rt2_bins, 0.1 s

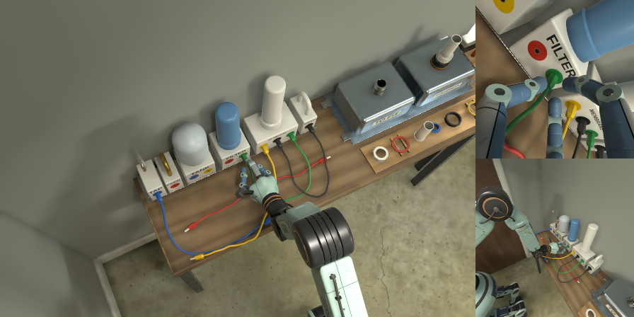R 606 -32 81, 93 1 -37, 19 -87 46, 22, tips 0 -19 147, 16 10 146, -17 10 147. Base. Camera 173 210 1414, 33 -16 -93, -44 -90 -1

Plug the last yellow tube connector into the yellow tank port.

0 122 135 134 127 130 139 214 128 128 128 128 128 128 128 128 128 128 128 128
